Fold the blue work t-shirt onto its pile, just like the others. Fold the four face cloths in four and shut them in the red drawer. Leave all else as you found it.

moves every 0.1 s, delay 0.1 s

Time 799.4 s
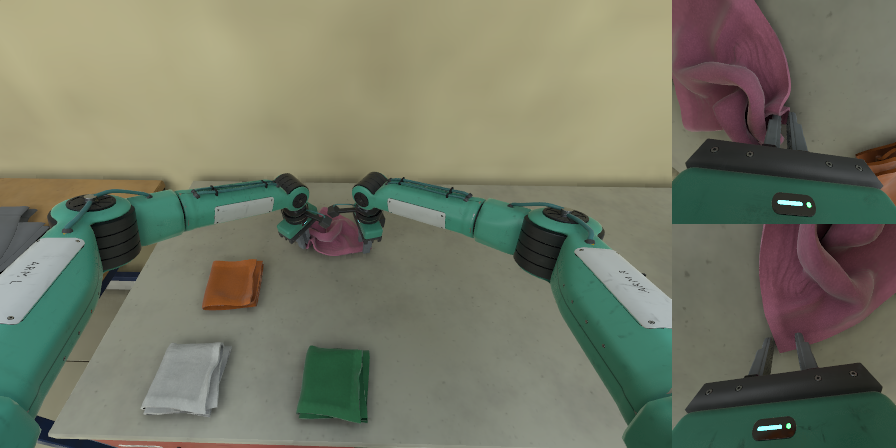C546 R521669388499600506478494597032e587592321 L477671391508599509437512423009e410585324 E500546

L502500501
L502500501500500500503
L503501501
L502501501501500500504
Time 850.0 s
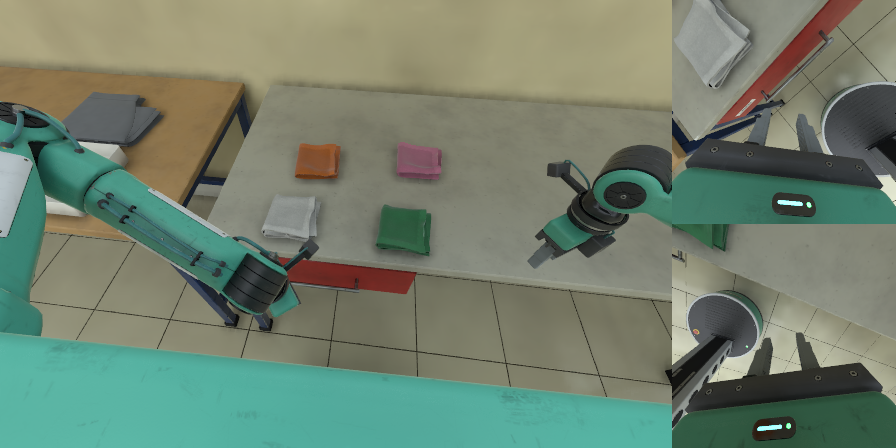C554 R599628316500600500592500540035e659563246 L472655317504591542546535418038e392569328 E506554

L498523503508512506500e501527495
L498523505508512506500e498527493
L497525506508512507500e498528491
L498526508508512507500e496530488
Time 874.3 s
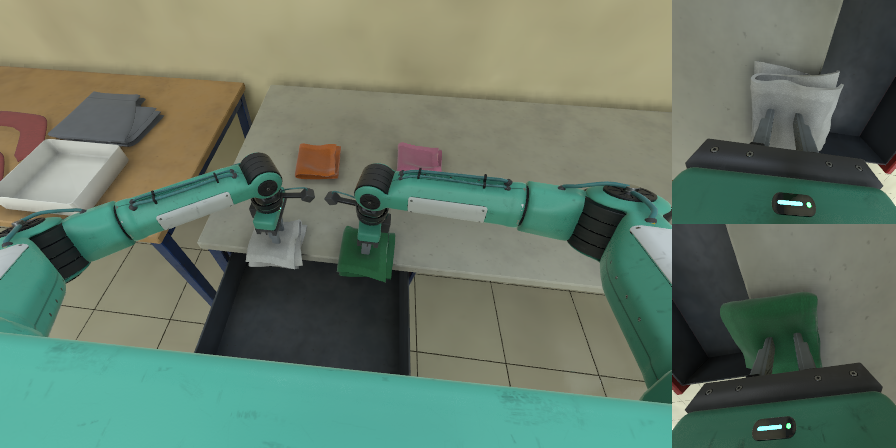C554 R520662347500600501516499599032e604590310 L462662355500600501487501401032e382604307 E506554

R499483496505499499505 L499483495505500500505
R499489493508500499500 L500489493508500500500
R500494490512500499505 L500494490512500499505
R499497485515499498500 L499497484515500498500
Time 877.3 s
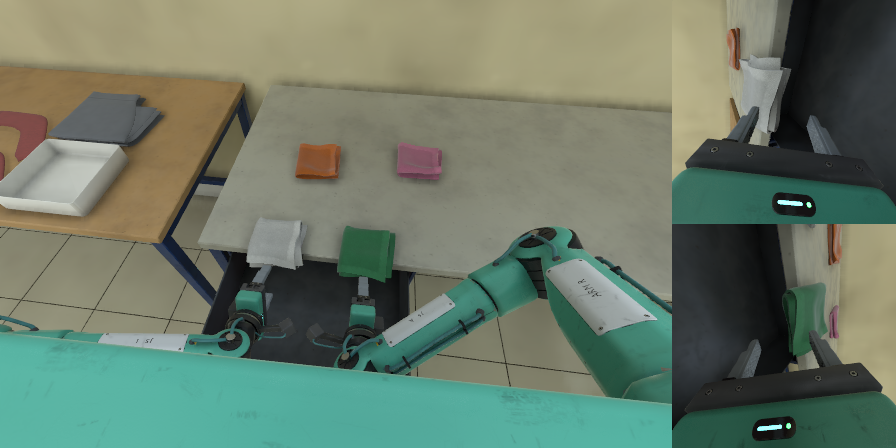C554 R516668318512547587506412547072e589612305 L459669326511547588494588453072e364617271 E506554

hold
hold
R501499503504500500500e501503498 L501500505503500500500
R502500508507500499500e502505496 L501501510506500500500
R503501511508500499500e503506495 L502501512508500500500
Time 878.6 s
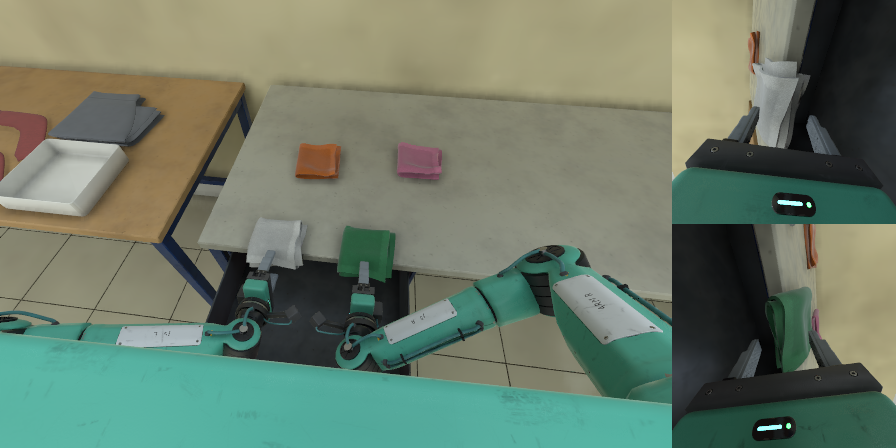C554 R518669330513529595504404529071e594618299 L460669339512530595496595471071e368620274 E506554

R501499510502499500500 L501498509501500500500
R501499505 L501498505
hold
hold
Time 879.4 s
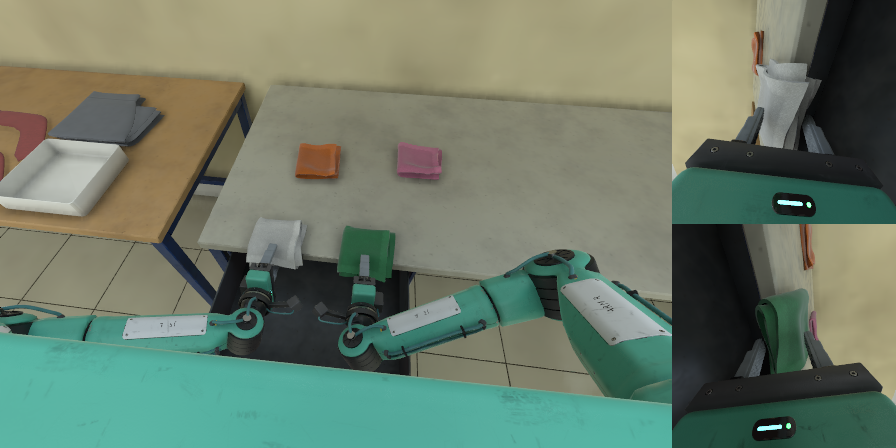C554 R518668335512527595503404527058e596618298 L461669344512527595496596473058e369620275 E506554

R501499500500500500488 L501498499500500500489
R501499499
R501498499500500500490 L500498500500500500490
R500498499500500500489 L500498500500500500490
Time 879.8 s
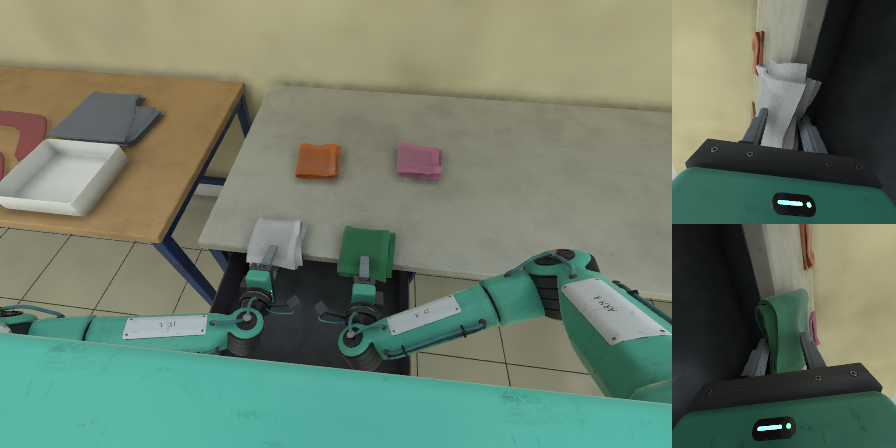C554 R518668335512527595503404527037e596618298 L461669344512528595496596473038e369620276 E506554

R501498500500500500490 L501498499500500500490
R500498500500500500490 L501498499500500500490
R501498499500500500497 L501498499500500500496
hold
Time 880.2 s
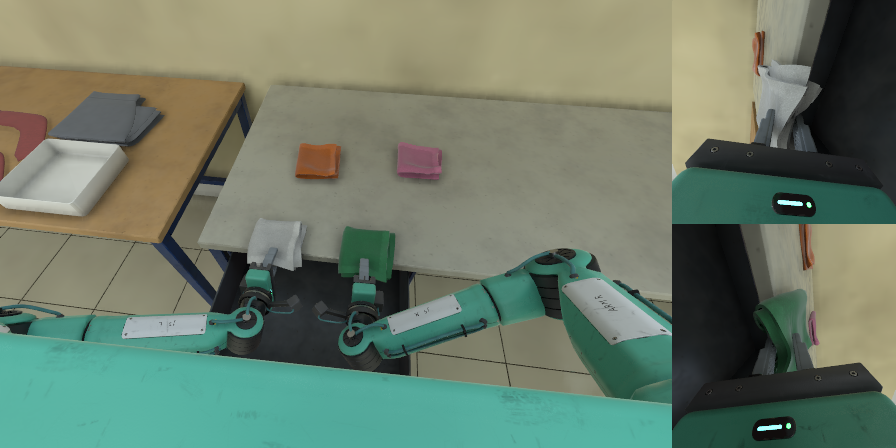C554 R518667336512527595503404527023e596617298 L461668344512528595496596473023e369620276 E506554

R501499499
R500499499500500500490 L500499499500500500490
R500499499500500500490 L500499499500500500490
R500499499500500500496 L500499499500500500496
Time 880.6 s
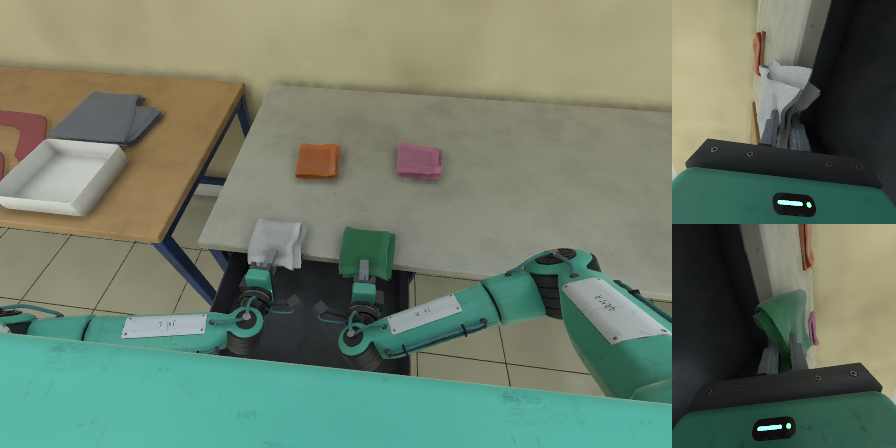C554 R518667336512527595503404527016e596617298 L461668344512527595496596473016e369620276 E506554

hold
R501499499500500501492 L501500500500500500493
R501499499500500501492 L501500499500500500493
R500500499500500500493 L500500499500500500494
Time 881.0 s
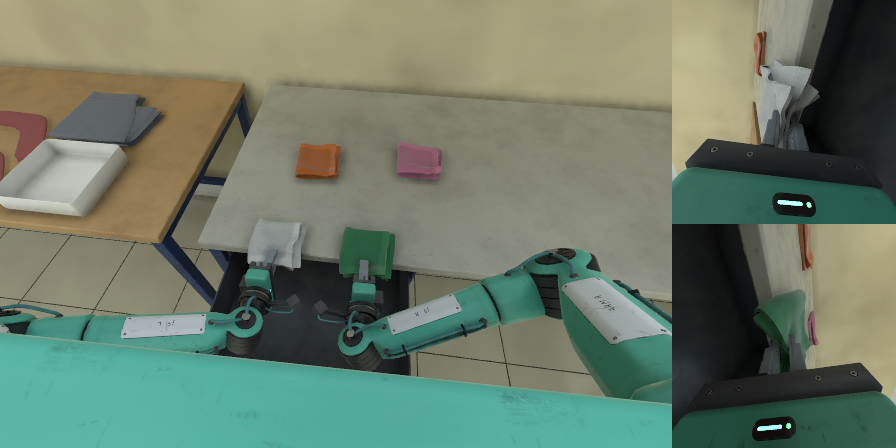C554 R518667336512527595503404527013e596617298 L461667344512527595496596473012e369620276 E506554

R500500500500500500493 L500500499499500500494
R500500499500500500494 L500501500499500500494
hold
hold
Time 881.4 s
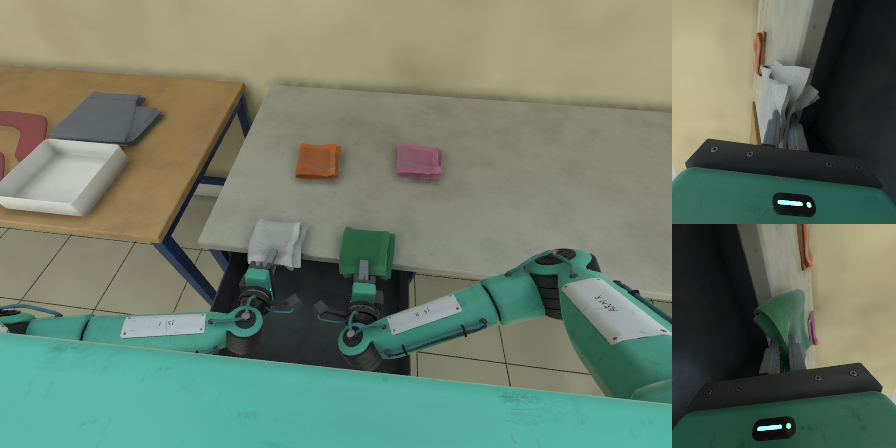C554 R518667336512527596504404526013e596618298 L461667344512528595496596473011e369620276 E506554

R501500500
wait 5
R500497495498500500500 L500498494499500501500
R500495491497500500500 L500496490498500501500
R499494488497500500500 L499495486497500500500
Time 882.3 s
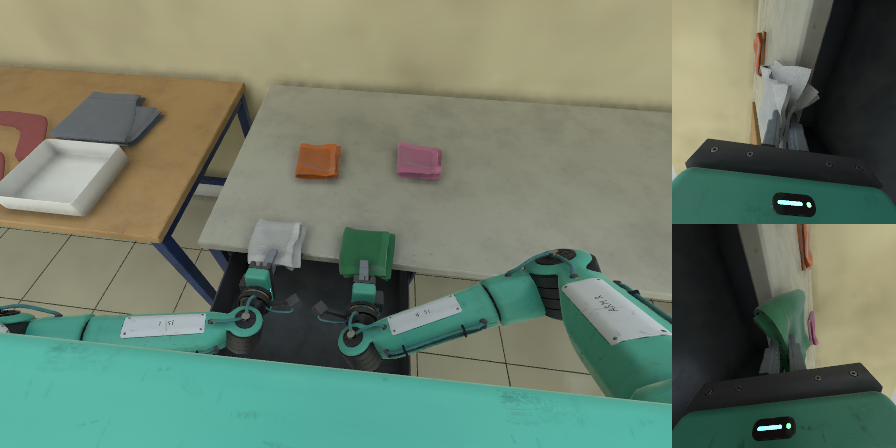C554 R518667335512527595503404527013e596618298 L461667344512528595496596472011e369620275 E506554

R499495487497501500500 L499495485498500500500
R498497485497501501500e501507493 L499497483498501500500
R498499483497500501500e504513486 L499499482498501501500
R498499479498500500500e506518480 L498499479498500501500
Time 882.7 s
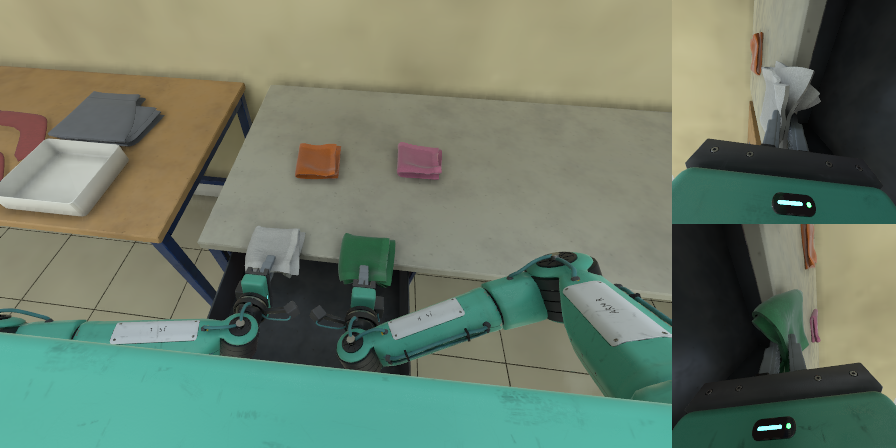C554 R518665329513532594504405532013e597621294 L460666337513532594496595468011e366618272 E506554

R498499477498500500500e505520477 L498499477498499500500
R498499475498500500500e504520476 L498499475498500500500
R498499475498500500500e504520475 L497500475498500500500
R498499476498500500500e503519475 L497499476498500500500
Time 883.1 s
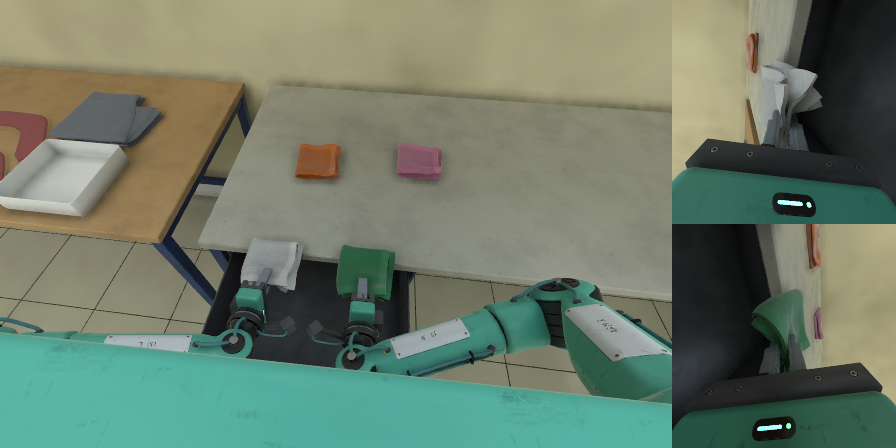C554 R516665320513536593504407535013e599629285 L459666327512535593495594465011e364618269 E506554

R498500477498500501500e502518474 L498499477497500500500
R498500479498500501500e502517474 L498500480497500501500
R498500482497500500500e502515475 L498500483
R499500487497500500500e502511480 L499500487498500500500
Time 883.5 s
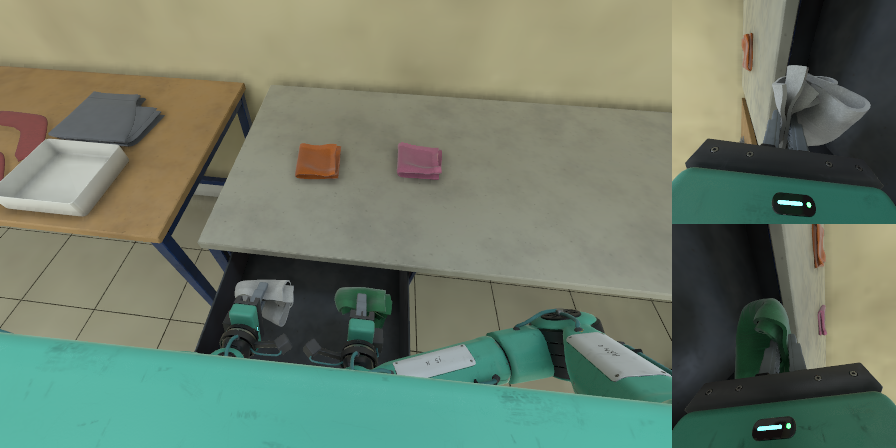C554 R515665312512538592505408538013e599635276 L457666320512538592495592462011e363618266 E506554

R500501492498500500500e502508485 L500500492497500500500
R500503495497500500500e502506488 L500503496496500501500
R500505498497500501500e502505489 L501506498496500501500
R500509499496500501500e502503492 L501509499496500500500
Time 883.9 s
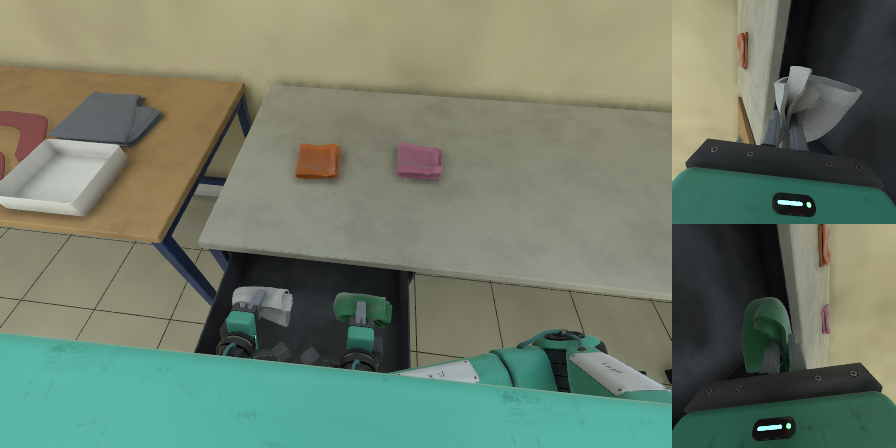C554 R515666308512542590505409542013e600639268 L457667316512542590494591458011e362617265 E506554

R501511499496500500500 L501510499496500500500
L500507499
R501502499
R501500499
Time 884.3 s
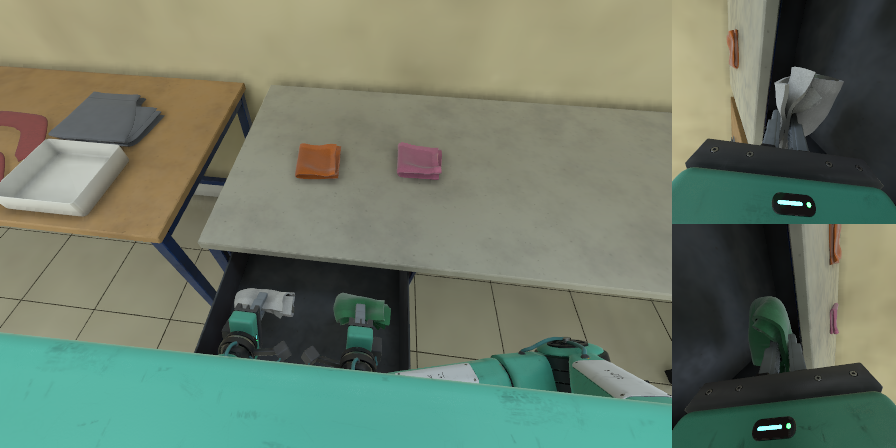C554 R515670308512546588506411546013e600640267 L457671316512546588494589455011e363618265 E506554

hold
hold
hold
hold
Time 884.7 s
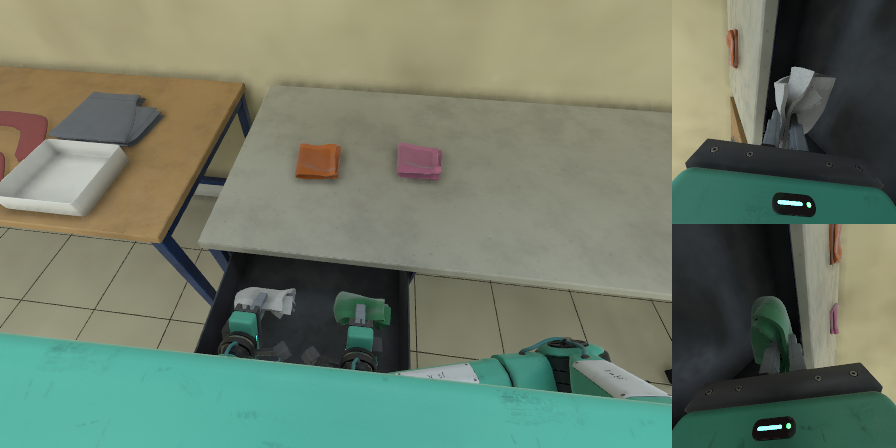C554 R515670308512546588506411546013e600640267 L457671316512546588494589455011e363618265 E506554

hold
hold
hold
hold
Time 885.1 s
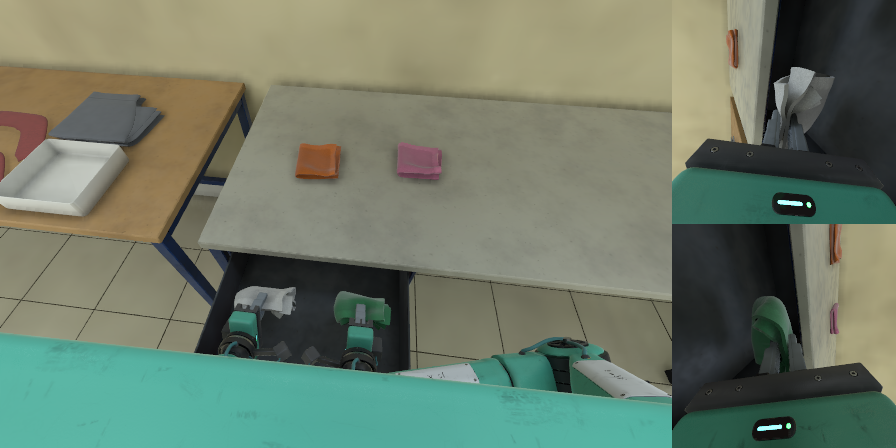C554 R515670308512546588506411546013e600640267 L457670316512546588494589455011e363618265 E506554

hold
hold
hold
hold
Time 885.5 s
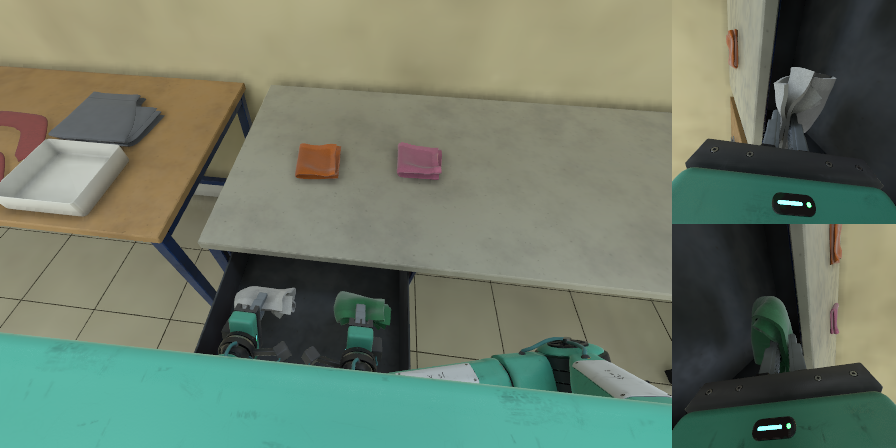C554 R515670308512546588506411546013e600640267 L457670316512546588494589455011e363618265 E506554

hold
hold
hold
hold
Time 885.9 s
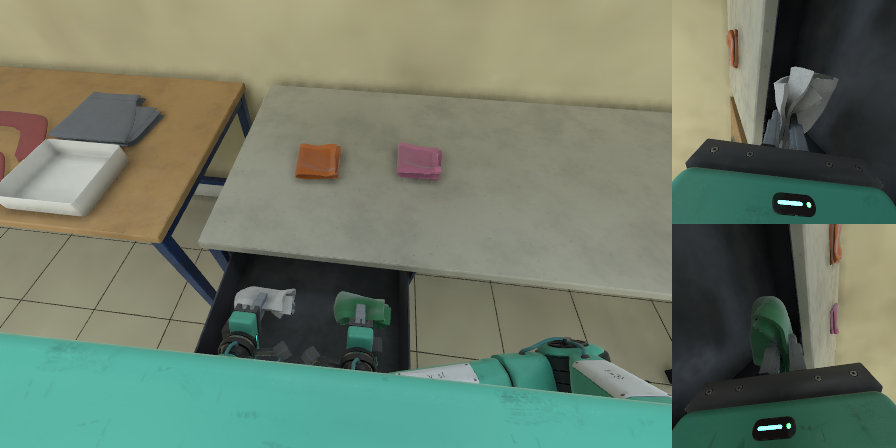C554 R515670308512546588506411546013e600640267 L457670316512546588494589455011e363618265 E506554

hold
R501502512 L502502512
R502505524 L503504524
R503507529500499501500 L503506530
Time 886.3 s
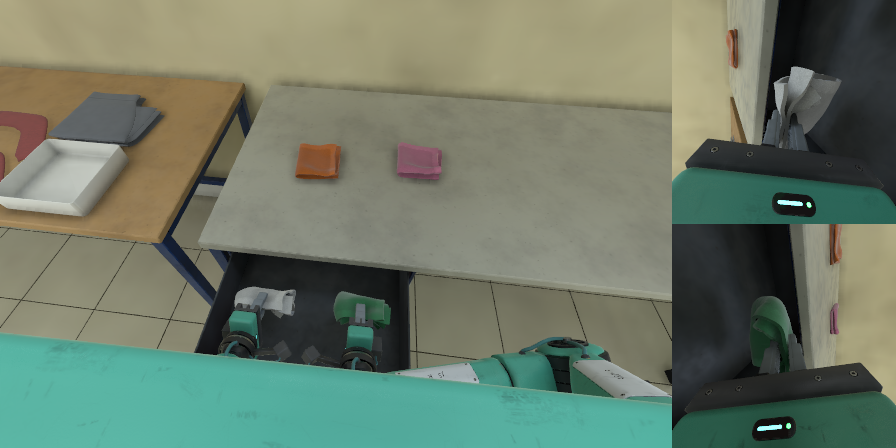C554 R515670312512546588506411545013e600639269 L457671320512545588494589455011e364618268 E506554

R503507527 L502507527e506501514
R503508523 L502508523e506501513
R502509520 L502509520e507502511
R502510518 L502510518e507503509
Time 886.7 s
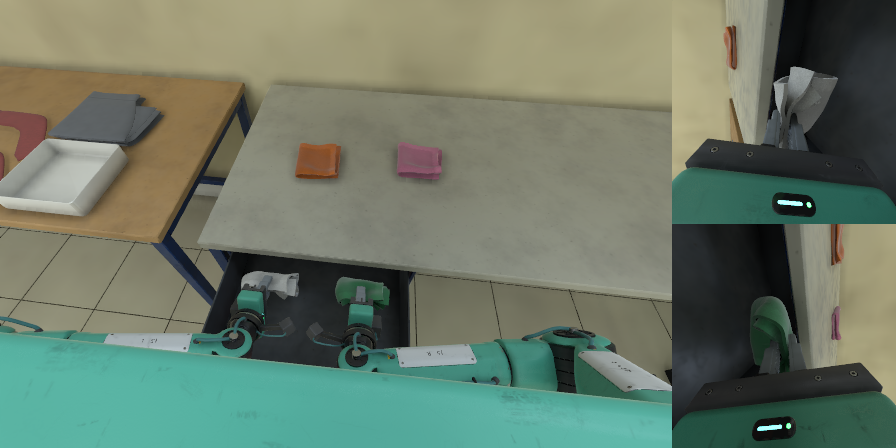C554 R516674322511546588506411545013e602637271 L458674330512545588494589455011e366618272 E506554

R502512517 L502512517499499500500e507504508
R502514516 L502513515
R502514514499500500500 L502514513498500500500
R502514510e498498505 L501514510
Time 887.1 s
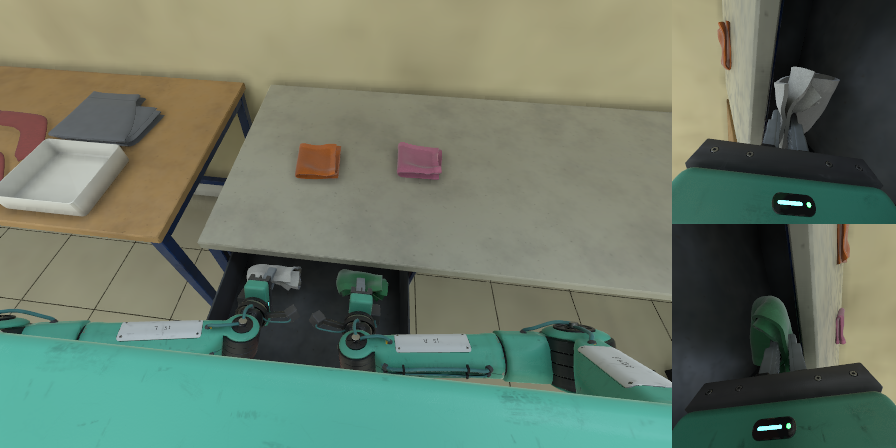C554 R517680330511546588506411545013e601636273 L459680338511546588494589455011e369620274 E506554

R501513505498500500500 L501513506498500501500
R500512499497500500500 L501512500497500501500
R500510494495500501500 L501509494495500501500
R500508489494499501500 L499508489494500501500
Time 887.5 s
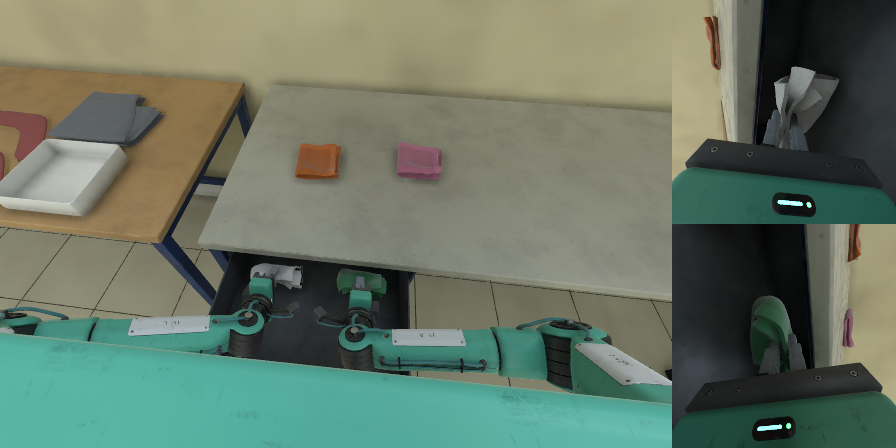C554 R517685332511548587506413548012e600636273 L459686340511549587493587452011e370622275 E506554

R499508486494499501500 L499508486494500501500
R499508484494500500500 L498509484494500500500
R499509484494500500500 L499508484493500501500
R499509485493500501500 L499509484492500501500
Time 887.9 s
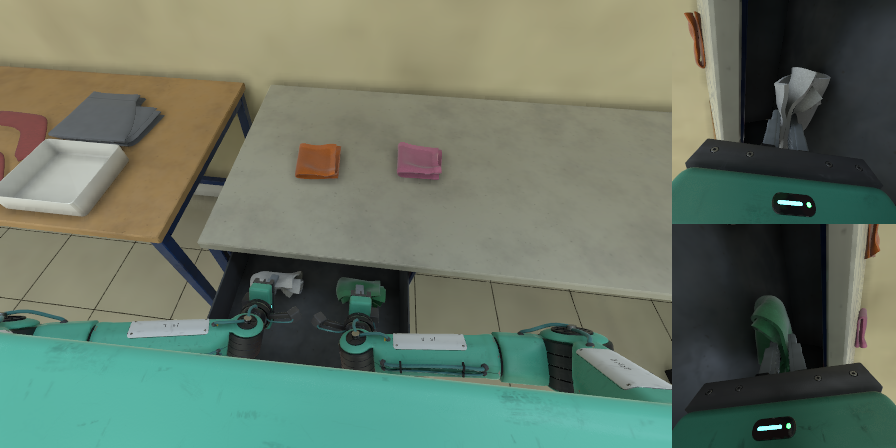C554 R516689326510556582507417555012e600638271 L458689334510556582493583445011e369622274 E506554

R499510486491500501500 L500509485491500501500
R499509486490500501500 L499510486490500501500
R499510486490500501500e501500500 L499510486490500501500
R500510487490500501500 L499510487490500501500
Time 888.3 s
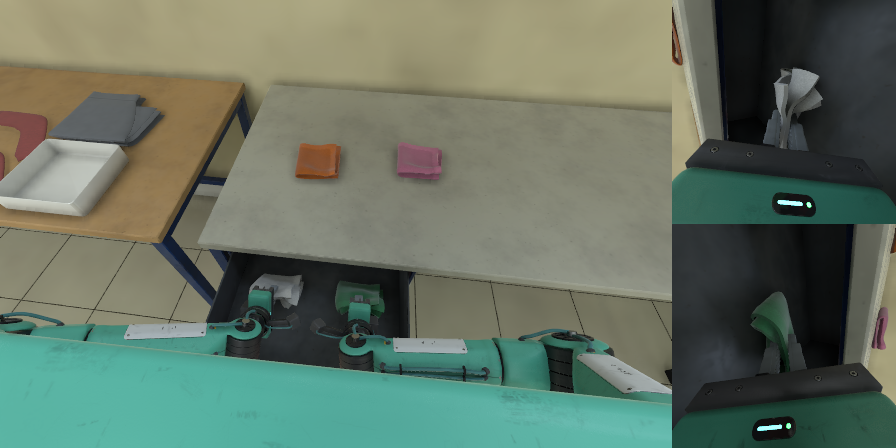C554 R516693321509564576508423564012e601638269 L458693329510564576492577436011e369621273 E506554

R500510488490500501500 L499510487490500502500e500497506
R500509488491500501500 L500509488490500502500
R499509489492500501500 L500509489490500501500
R499509490492500501500 L500509489491500501500
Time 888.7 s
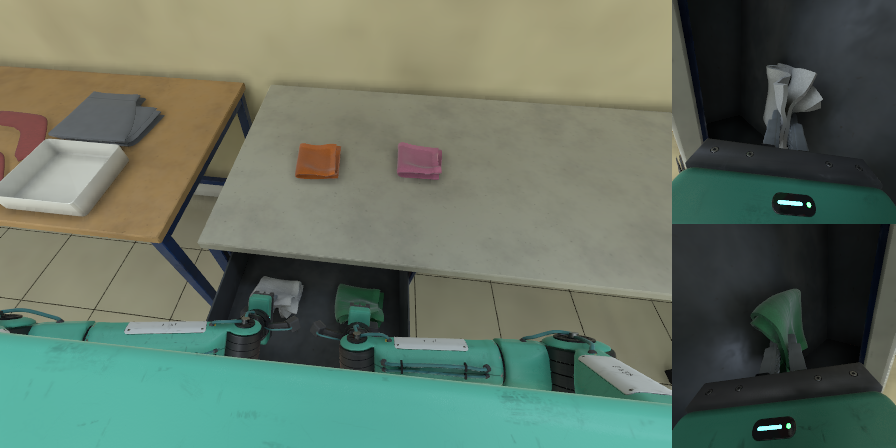C554 R515697316508575566509434574012e601639268 L457698324508575566490566426011e369620275 E506554

R499509490492500501500 L499509490492500501500
R500510491492500501500 L500509491491500501500
R500509492492500501500 L500508492491500501500
R500505495 L500505495
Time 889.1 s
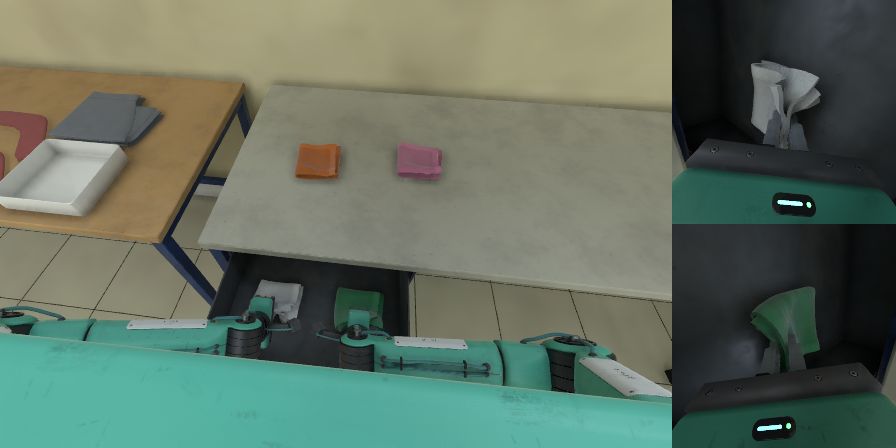C554 R515701313507581558510442581012e601639267 L457702321507581558490558419011e369620276 E506554

R500501497 L500502497
hold
hold
hold
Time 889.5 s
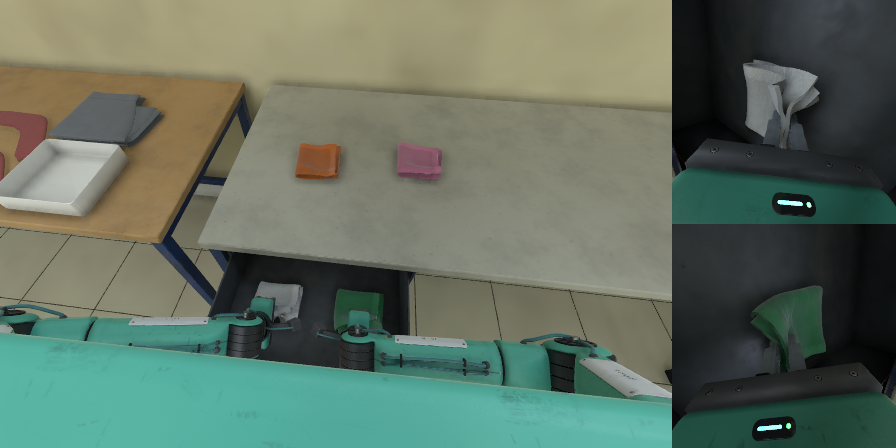C554 R515703311507584554511445583012e601639267 L457703320507584554489555417011e370620276 E506554

hold
L500500499
hold
L500500499
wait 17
R501500504502500500500 L501499504501500500500
R502500510504500500500 L502500509504500500500
R502501512505500499500 L502500512505500499500
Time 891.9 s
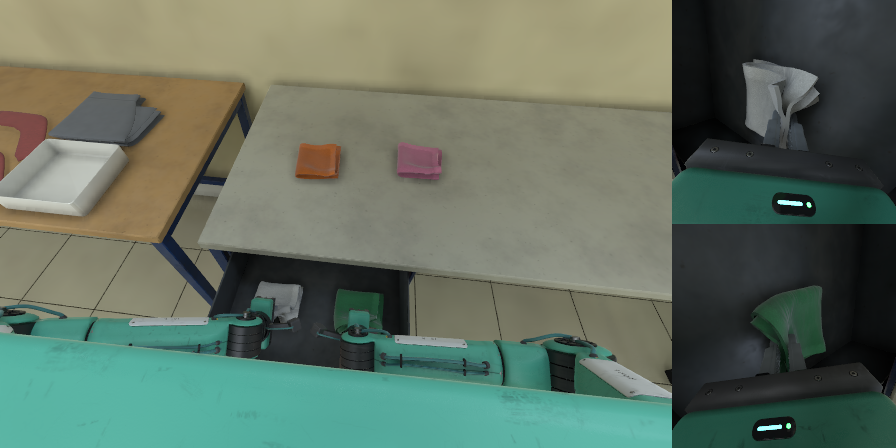C554 R515703312507583555511444582012e601639267 L457703320507583555489555417011e370621276 E506554

R502500512506500499500 L502500512506501499500
R502500512506500499500 L501499513506500499500
R503500513506500500500 L502499512506500499500
R502500513506500500500e499498505 L502499513506500500500
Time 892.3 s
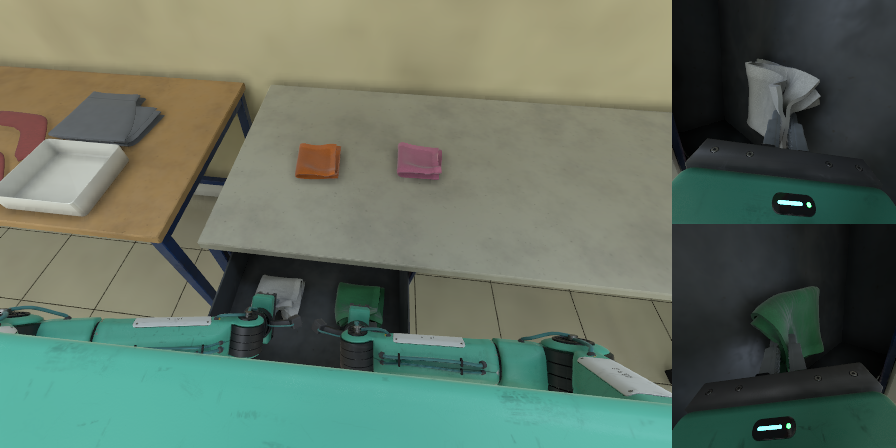C554 R516703318508578562510437577012e600639268 L458704326508578562490563423011e371622276 E506554

R502500513506500499500e498498506 L502500513507500500500
R502499513506500499500 L502499513507500499500
R502499513506500499500 L501499513506500499500
R502500513506500499500 L501499513506500499500e504501504
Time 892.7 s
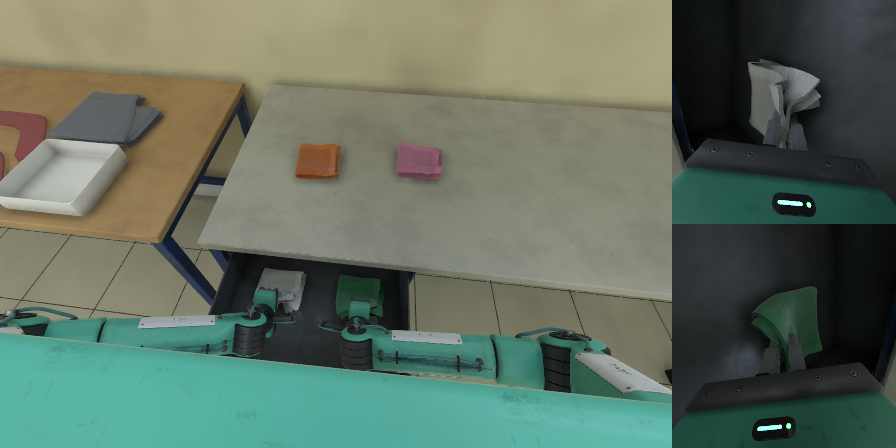C554 R517703324509572568509431572012e599639270 L458704332509572568491569428011e373624276 E506554

R501500513506500500500 L502499513506500499500
R501500513506500500500 L502500514507500500500
R502500513506500499500 L502500514507500500500
R502499514506500499500 L502500513506500499500
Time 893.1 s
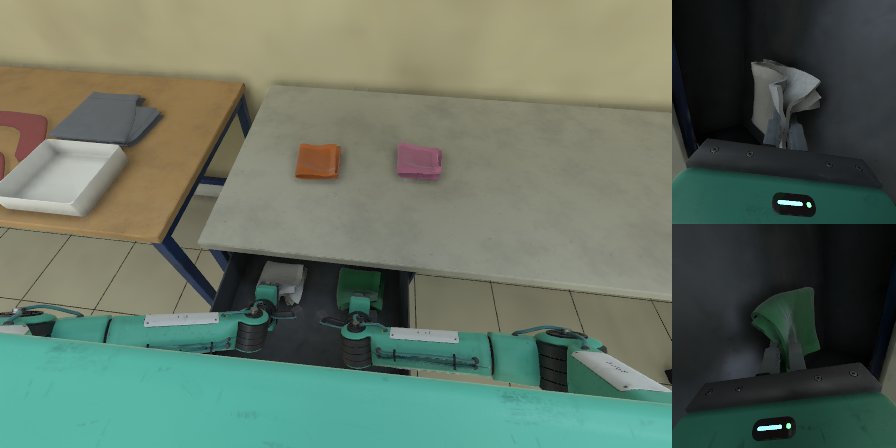C554 R517704330510567574509425566012e598639271 L459704338509567574491575434011e375625277 E506554

R502499514506499499500 L502499513506500499500
R502500514506499499500 L502499514506500499500
R502500512505500500500 L502499513506500500500
R501499507503500500500 L501499508504500500500
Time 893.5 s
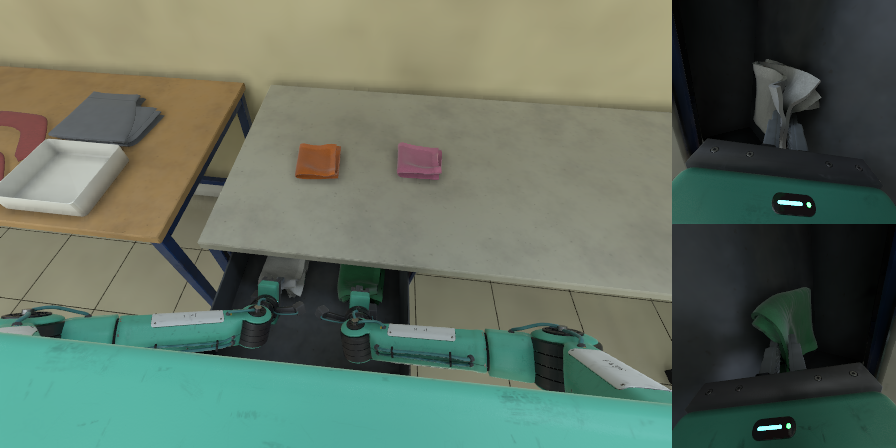C554 R518704336510560579507420560012e597639272 L459704344510561579492579440011e377627277 E506554

hold
R500499500
hold
hold
R501499502 L501499503
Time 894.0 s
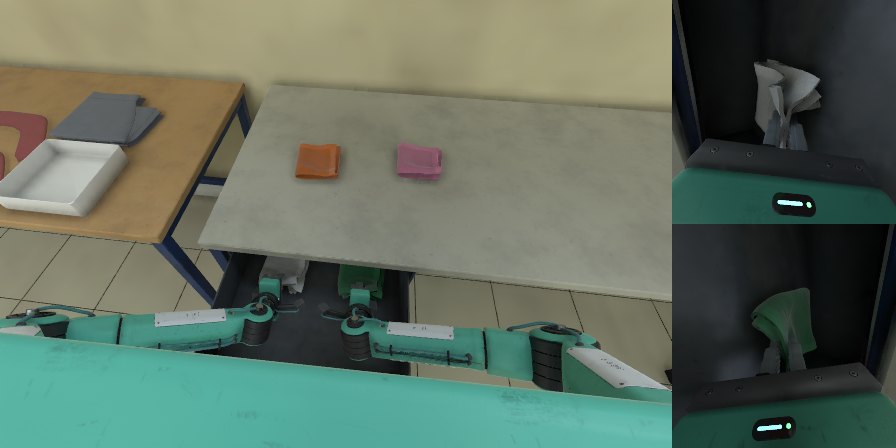C554 R518704337510559580508419559012e596639272 L460704345510559580492581441011e377627277 E506554

R501499504501501500500 L501499506
R501499505 L501499506
R501499504501500500508 L501499503501500500510
L501498501
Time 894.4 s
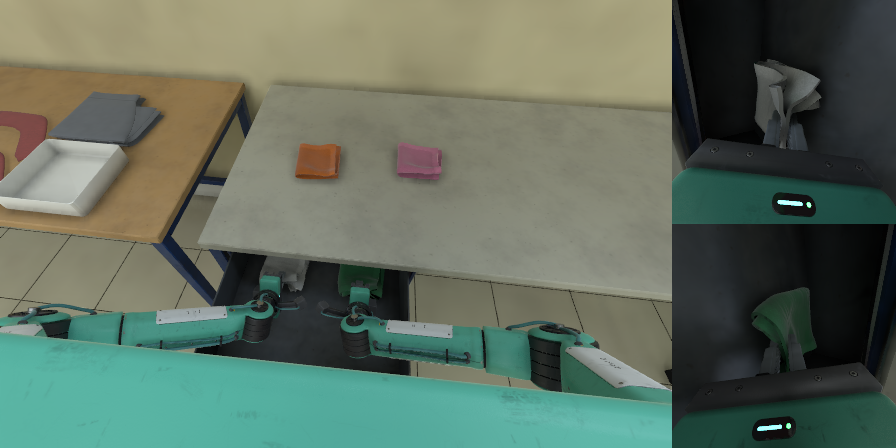C554 R518704339511559580508419558012e596639272 L460705347510559580492581441011e377627278 E506554

R501498500500500500510 L500497499500500500500
R501497499499500500507e501498505 L500496499
R501496499499500500508 L500496499499500500511
R500496499499500500500 L501496499
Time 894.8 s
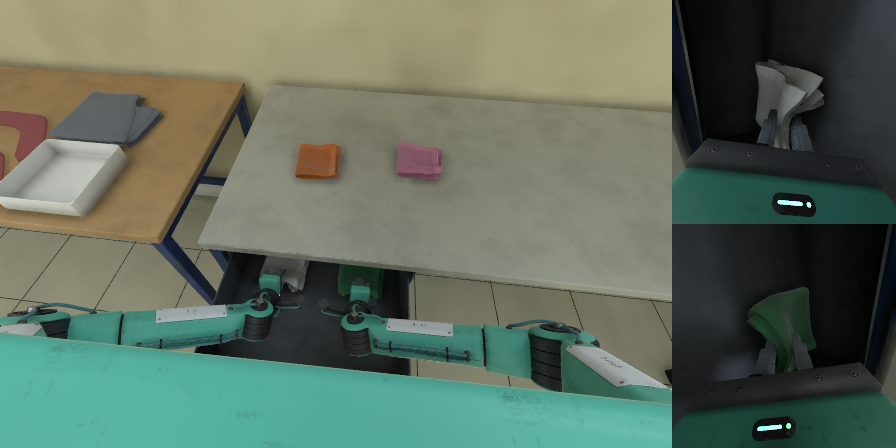C554 R518703339511559580508419559021e597638274 L460703347510559580492580441030e377626279 E506554

R500496498 L500496498499500500500
R500496496498500500500 L500496496498500500500
R500497493497500500500 L500496494497500500500
R499497490497500501500 L500497491497500500500
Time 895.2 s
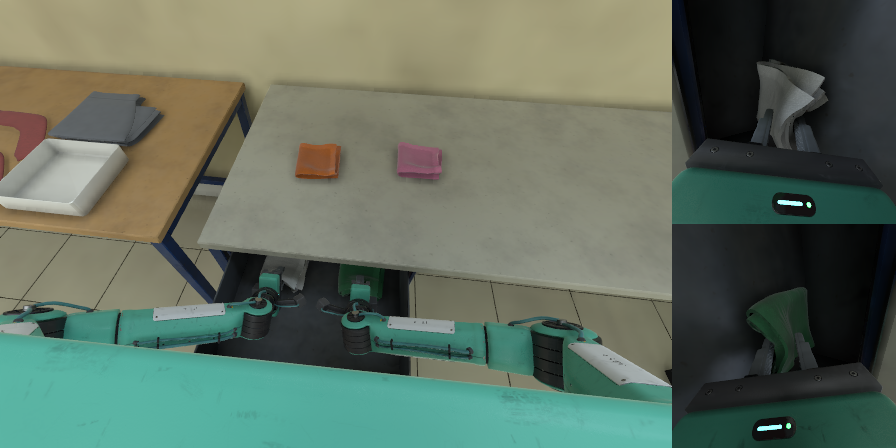C554 R518702338511561578508421561032e597637274 L460702346510561578492579439032e376625279 E506554

R499498487497500501500 L499498487497500501500
R499498485496500501500 L499498484497500501500
R500498483496500500500 L499497483496500501500e495495500
R499497483497500500500 L499497483496500500500e495494500
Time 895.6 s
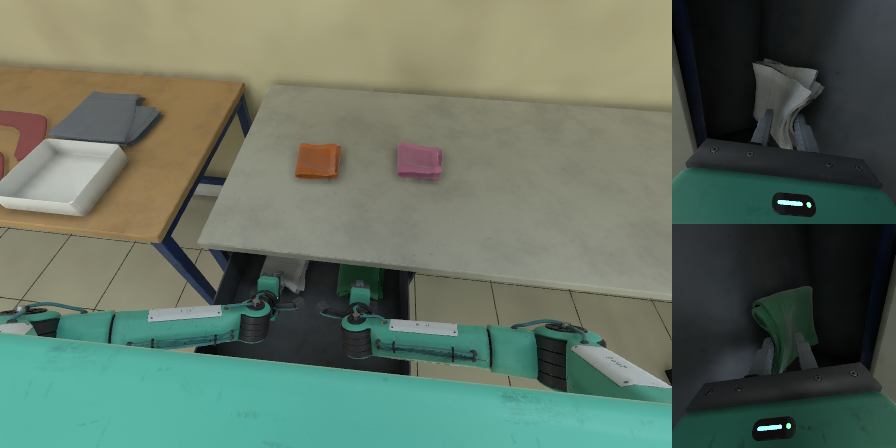C554 R517701333510566575509424565032e599638272 L459702341510565575492576435032e374624278 E506554

R499496483497500500500 L499495483496500500500
R498492482495500501500 L498492481495500501500
R498488481492500501500 L498488481493500501500
R499483482491501501500 L499484482492501501500
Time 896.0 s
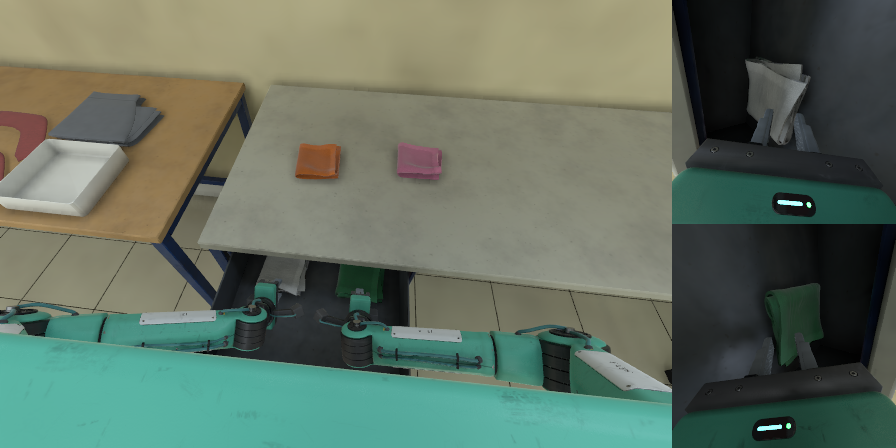C554 R517700327509569572509428569032e600638270 L459700335509569571491572431032e372622277 E506554

R499480484492501501500e506496504 L499480484492501501500
R499478486493500501500e505495506 L499478487493500501500
R499477489494500501500 L499476489494500501500
R500474491494500501500 L499474490494500501500
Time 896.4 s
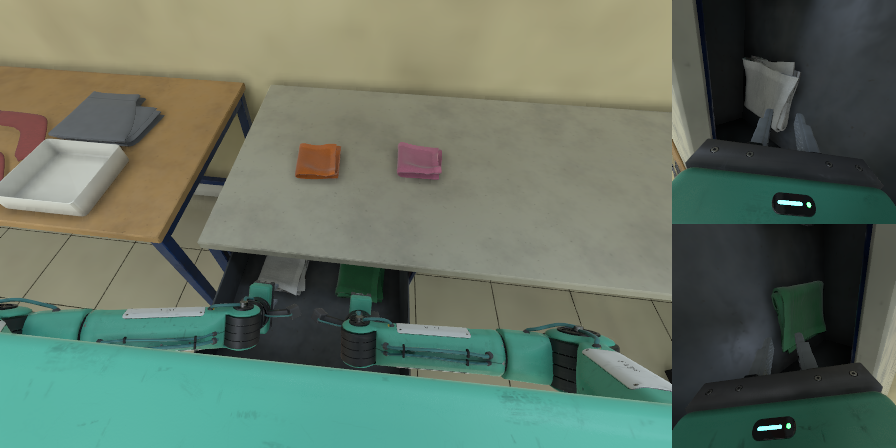C554 R516691319508578562510438577032e603636272 L458691328509578562490563423032e367616278 E506554

R500472492494500501500 L500472491494500501500
R500470493494500500500 L500470493494500501500
R500469494494500500497 L500468494494500501497
R500466496494500501500 L500465496494500501500e495484511
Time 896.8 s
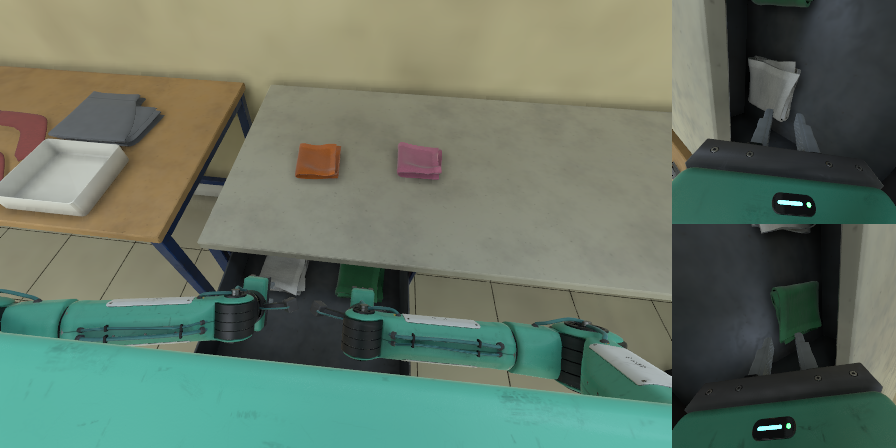C554 R516679316507583555511445583032e603634274 L457679324508583555489556418031e364611280 E506554

R500466497495500501500 L500467497495500501500e496485512
R500478498 L500478499497500501500
L500492499
R501499499500501500500
